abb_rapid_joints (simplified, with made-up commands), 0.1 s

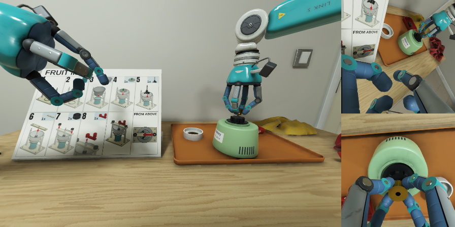R joints 96 60 -86 94 -76 83 -166, 497 -237 134, 0 0 -100, 78 63 0, 18, tips 0 -16 122, 16 0 121, 0 16 122, -15 0 121. L joints 74 81 -64 142 -119 30 40, 394 105 216, 45 -76 -47, 23 -41 88, 6, tips 0 0 123, 19 0 91, 0 -19 91, -19 0 91. Torso joints 404. Base. Camera 170 -6 207, 97 -7 -24, -7 -100 0
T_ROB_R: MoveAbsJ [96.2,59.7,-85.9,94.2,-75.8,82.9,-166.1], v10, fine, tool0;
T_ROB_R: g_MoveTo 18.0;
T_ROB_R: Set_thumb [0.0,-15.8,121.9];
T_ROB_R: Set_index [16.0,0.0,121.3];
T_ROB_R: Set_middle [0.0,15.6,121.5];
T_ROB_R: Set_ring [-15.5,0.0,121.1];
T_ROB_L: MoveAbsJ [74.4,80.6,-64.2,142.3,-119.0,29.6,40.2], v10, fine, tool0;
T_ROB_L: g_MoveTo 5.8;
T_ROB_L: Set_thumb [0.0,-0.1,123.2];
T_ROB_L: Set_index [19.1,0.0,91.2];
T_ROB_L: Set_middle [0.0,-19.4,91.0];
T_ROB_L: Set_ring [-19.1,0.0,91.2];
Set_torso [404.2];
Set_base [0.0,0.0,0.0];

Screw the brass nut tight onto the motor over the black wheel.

T_ROB_R: MoveAbsJ [95.8,59.6,-86.0,94.4,-76.2,82.4,-165.9], v40, fine, tool0;
T_ROB_R: g_MoveTo 3.2;
T_ROB_R: Set_thumb [0.0,3.1,110.6];
T_ROB_R: Set_index [-9.8,0.0,104.5];
T_ROB_R: Set_middle [0.0,-11.2,103.8];
T_ROB_R: Set_ring [10.3,0.0,104.3];
T_ROB_L: MoveAbsJ [74.4,80.7,-64.2,142.4,-119.0,29.6,40.2], v10, fine, tool0;
T_ROB_L: g_MoveTo 5.6;
T_ROB_L: Set_thumb [0.0,-0.5,123.6];
T_ROB_L: Set_index [19.2,0.0,91.1];
T_ROB_L: Set_middle [0.0,-19.6,91.6];
T_ROB_L: Set_ring [-19.2,0.0,91.1];
